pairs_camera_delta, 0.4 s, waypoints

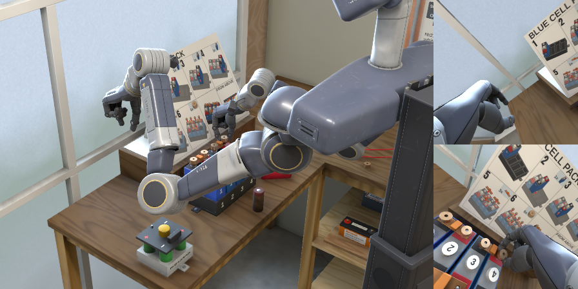R 23 -24 1836, -1 85 52, -80 -32 51, 0, tips 5 36 124, 28 56 126, 7 45 68, -10 42 60, -22 41 55. L -231 -54 1542, -1 85 52, 78 33 -52, 14, tips 15 -26 125, 15 -67 125, 6 -44 74, -10 -40 66, -22 -39 59. Base. Camera 1085, 1 -85 -52

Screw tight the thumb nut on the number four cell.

R: position x=+0 y=+0 z=-1 rotation rx=+0.0 ry=-0.1 rz=+0.0 thumb thumb_x=+12 thumb_y=+7 thumb_z=-2 index index_x=-7 index_y=-9 index_z=-3 middle middle_x=+0 middle_y=+0 middle_z=+1 ring ring_x=+0 ring_y=+0 ring_z=+1 little little_x=+1 little_y=+0 little_z=+1 | L: position x=+0 y=+0 z=+0 thumb thumb_x=+0 thumb_y=+0 thumb_z=+0 index index_x=+0 index_y=+0 index_z=+0 middle middle_x=+0 middle_y=+0 middle_z=+0 ring ring_x=+0 ring_y=+0 ring_z=+0 little little_x=+0 little_y=+0 little_z=-1 | base forward=+0 left=+0 turn_left=+0.0
